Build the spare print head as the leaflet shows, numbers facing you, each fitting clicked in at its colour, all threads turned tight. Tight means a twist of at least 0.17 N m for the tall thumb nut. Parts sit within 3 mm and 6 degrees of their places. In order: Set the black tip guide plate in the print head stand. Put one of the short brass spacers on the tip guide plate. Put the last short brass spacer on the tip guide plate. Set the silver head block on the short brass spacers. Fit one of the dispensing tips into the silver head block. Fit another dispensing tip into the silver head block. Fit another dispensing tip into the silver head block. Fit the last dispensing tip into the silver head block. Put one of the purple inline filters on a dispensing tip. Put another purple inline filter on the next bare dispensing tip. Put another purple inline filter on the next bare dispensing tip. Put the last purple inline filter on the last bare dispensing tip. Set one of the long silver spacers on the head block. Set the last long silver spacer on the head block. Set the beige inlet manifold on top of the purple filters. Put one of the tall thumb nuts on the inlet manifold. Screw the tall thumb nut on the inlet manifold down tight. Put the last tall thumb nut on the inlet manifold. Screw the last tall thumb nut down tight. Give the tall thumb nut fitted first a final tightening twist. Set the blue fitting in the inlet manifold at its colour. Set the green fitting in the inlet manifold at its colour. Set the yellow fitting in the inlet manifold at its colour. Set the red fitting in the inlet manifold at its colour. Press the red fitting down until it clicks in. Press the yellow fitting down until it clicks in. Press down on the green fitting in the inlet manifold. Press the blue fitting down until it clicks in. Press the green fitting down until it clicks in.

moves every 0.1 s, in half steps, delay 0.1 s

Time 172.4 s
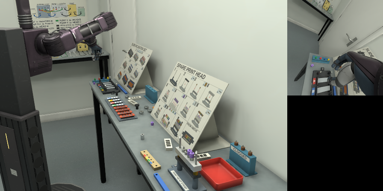C519 R413588705501600499526501597027t512519604i520559606m506559605r492534555l482532550e449523630

B502513519
B501508511
hold
hold
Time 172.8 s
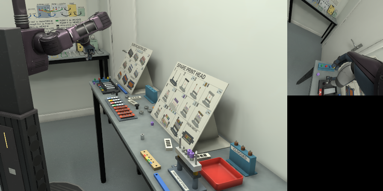C519 R403588712501600499521501598027t512519604i520559606m506559605r492534555l482532550e441523640

hold
hold
hold
R498520507500506500500
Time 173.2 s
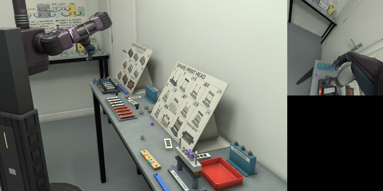C519 R403588711501600499521501598027t512519604i520559606m506559605r492534555l482532550e441524640

R501542513500514500500
R505566520500522500500
R505578526501530499500
R503584527501536499500e468554542
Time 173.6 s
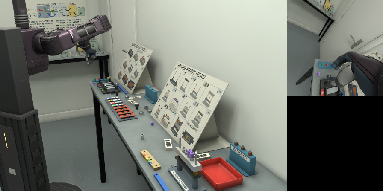C519 R404597714500600499531501595027t512519604i520559606m506559605r492534555l482532550e440528643

R505584526501538499500e466554540
R506580524503538500500e464554535
R505578523503534500500
R503570519501528501500
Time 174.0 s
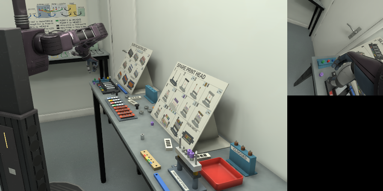C519 R405613719500600500554500584027t512519604i520559606m506559605r492534555l482532550e433539651

R502562514500522500500
R501548510501514499500
R500534506
R499518501501502499500
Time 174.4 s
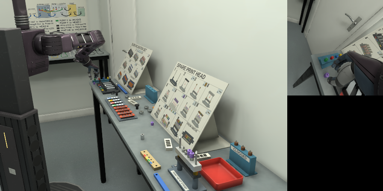C519 R406625722500600500564500577027t512519604i520559606m506559605r492534555l482532550e428549655

hold
hold
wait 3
R500498500
hold
